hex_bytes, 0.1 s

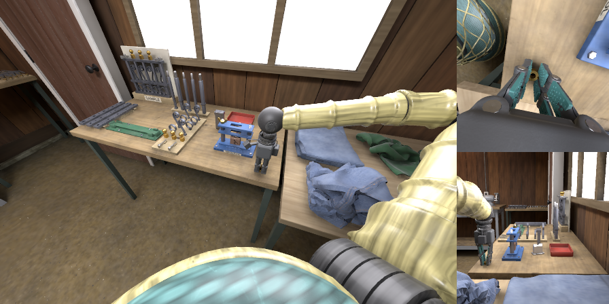R 140 492 441, 0 100 0, 32 0 95, 15. Base. Head -21 42. Camera 515, 0 67 74, 100 0 0

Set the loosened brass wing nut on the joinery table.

800800800800800800F01800800800800800
